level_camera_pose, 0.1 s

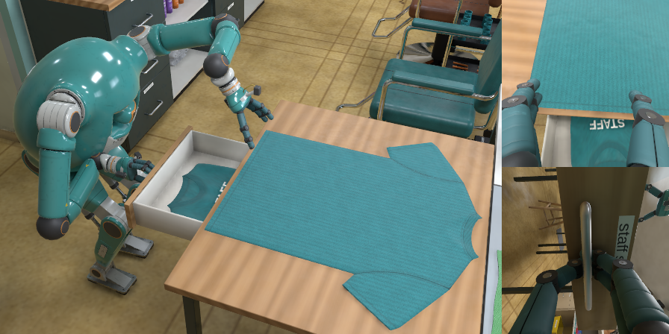R -303 1196 1380, 93 0 -38, 1 -100 1, 0, tips 0 0 143, 12 0 144, -12 1 144. L 30 978 1347, 54 82 -19, -34 0 -94, 126, tips 0 75 145, 12 -74 147, -12 -74 147. Base. Camera 1211, 0 64 77, 100 -1 0
R424799595593500462501400501000t500500500i500500500m500500500 L508744587554582481466500406126t500500500i500500500m500500500 B500500500

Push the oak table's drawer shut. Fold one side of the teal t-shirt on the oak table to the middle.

R426799595593500462500400502000t500520488i500485492m500484491 L508745587554582481466500406126 B508500500
